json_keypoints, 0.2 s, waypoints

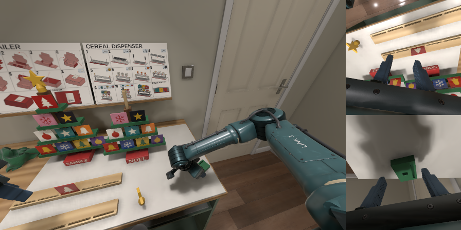R 409 -212 61, 21 -53 -82, 92 39 -2, 72. L 341 315 259, 19 -11 -97, 49 87 0, 42. Base. Head -14 32. Camera 116 -22 567, 82 -20 -53, -24 -97 0
{"right": {"points": [383.3, -147.9, 159.3, 366.7, -229.8, 61.7, 451.0, -193.7, 60.2]}, "left": {"points": [317.5, 327.7, 375.6, 356.2, 341.4, 258.6, 325.7, 287.8, 258.5]}, "base": [0.0, 0.0, 0.000], "head": [-0.243, 0.560]}

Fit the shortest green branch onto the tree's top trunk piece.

{"right": {"points": [384.6, -151.8, 154.9, 369.1, -233.4, 56.9, 453.1, -196.8, 56.0]}, "left": {"points": [317.7, 327.7, 375.5, 356.3, 341.4, 258.6, 325.8, 287.8, 258.5]}, "base": [0.0, -0.1, 0.000]}
